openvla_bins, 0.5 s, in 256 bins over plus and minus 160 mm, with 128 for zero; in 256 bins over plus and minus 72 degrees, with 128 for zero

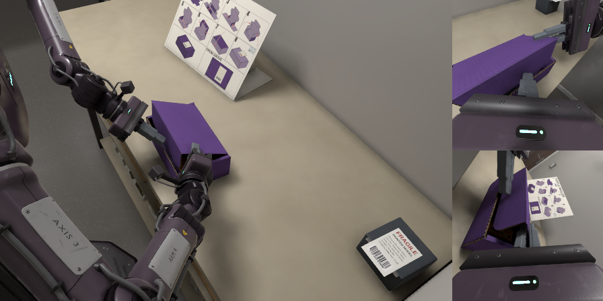R -81 -2 921, -4 -58 81, 44 -74 -51, 6. L -174 -28 962, 77 56 32, -26 72 -64, 0. Base. Camera 1665, 6 -65 -76

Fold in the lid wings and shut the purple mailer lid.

125 133 131 132 133 124 0 120 132 126 128 128 128 1 128 128 128
